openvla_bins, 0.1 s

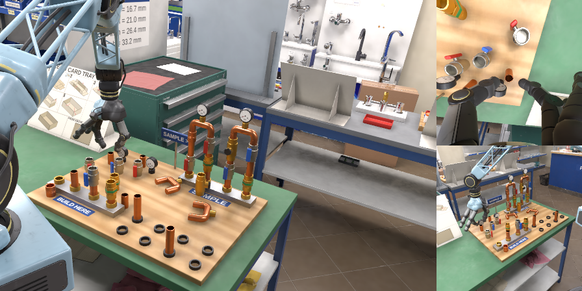R -390 -4 1383, -10 91 41, -92 -24 30, 38, tips 0 -31 176, 30 125 157, 0 30 178, -30 124 157. Base. Camera 718, 9 -90 -42

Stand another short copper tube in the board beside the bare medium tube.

127 128 128 128 130 128 63 128 128 128 128 128 128 128 128 128 128 128 128 128 128 128
